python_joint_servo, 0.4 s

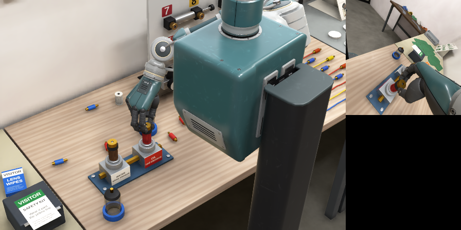R joints 64 51 -97 103 -78 45 118, 407 -77 139, -1 1 -100, -17 98 1, 18, tips 14 31 123, 24 64 125, 7 65 125, -11 43 56, -22 42 51. Torso joints 858. Base. Camera -480 708 1136, 55 -55 -63, -71 -71 1
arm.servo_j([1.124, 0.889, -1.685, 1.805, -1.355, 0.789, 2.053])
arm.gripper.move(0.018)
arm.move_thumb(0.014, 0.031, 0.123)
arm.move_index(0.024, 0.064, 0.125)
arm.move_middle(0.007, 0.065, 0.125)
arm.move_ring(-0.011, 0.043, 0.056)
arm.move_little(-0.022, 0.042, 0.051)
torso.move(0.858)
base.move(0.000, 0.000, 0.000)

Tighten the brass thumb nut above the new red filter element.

arm.servo_j([1.131, 0.846, -1.673, 1.750, -1.298, 0.899, 1.896])
arm.gripper.move(0.025)
arm.move_thumb(0.014, 0.027, 0.123)
arm.move_index(0.024, 0.067, 0.125)
arm.move_middle(0.007, 0.069, 0.125)
arm.move_ring(-0.011, 0.044, 0.055)
